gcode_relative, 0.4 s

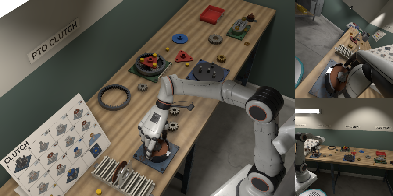R 472 228 59, -2 2 -100, -31 95 3, 78, tips 22 -2 176, 21 132 178, 9 62 107, -14 58 93, -30 56 83. Base. Camera -159 778 1275, 53 -42 -73, -62 -78 0

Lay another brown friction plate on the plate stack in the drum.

G91 G1 X0.6 Y-0.2 Z20.5 A-0.2 B0.1 C-1.0 S79.5
M100 (thumb) 0.2 -2.4 -0.1
M100 (index) -0.1 2.0 0.0
M100 (middle) 0.0 0.0 -1.1
M100 (little) -0.4 -0.2 1.2
